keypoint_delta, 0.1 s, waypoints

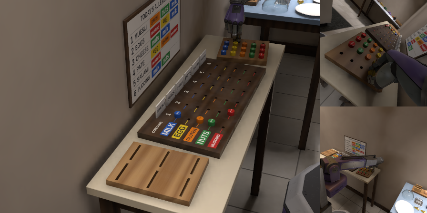R 303 707 1634, 0 100 0, -26 0 -97, 14, tips 15 33 122, 24 61 123, 6 62 123, -8 29 67, -17 31 58. Base. Camera 742, -1 54 84, 100 2 0

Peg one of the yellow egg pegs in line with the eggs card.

R500498500497500487504500512t500508498i500497499m500494498r500500496l500500500 B500499500
